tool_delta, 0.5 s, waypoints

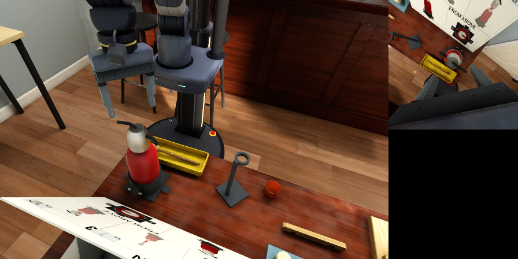R -123 318 382, 5 98 -17, -86 -4 -50, 79. Camera 590, 3 71 70, 100 -4 0

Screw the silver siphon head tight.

R429486466489563499529
